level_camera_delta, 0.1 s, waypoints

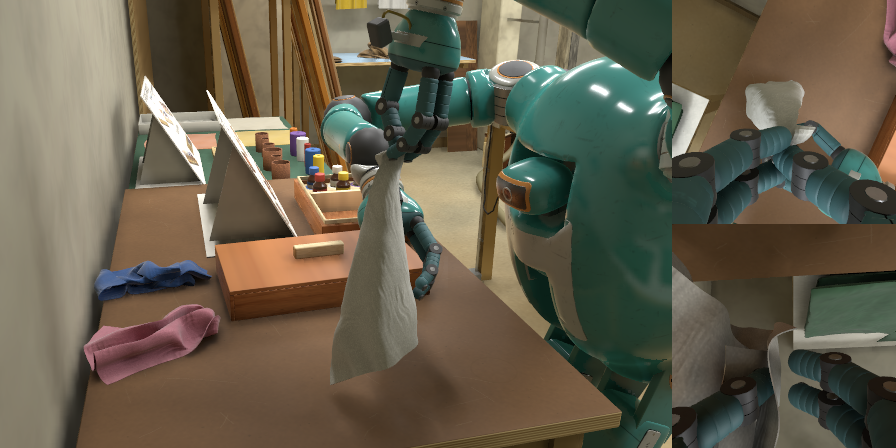R 96 355 746, 19 53 -83, 97 1 23, 5, tips 0 -12 145, 12 11 146, -12 10 146. L 73 170 720, -21 98 -5, -59 -8 80, 0, tips 0 2 145, 12 -4 146, -12 -5 147. Base. Camera 502, 0 34 94, 100 0 0

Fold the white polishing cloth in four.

R500500500501501500495t500505500i500494500m500494500 L500500500500500500501t500475484i500519489m500521488 B500499500
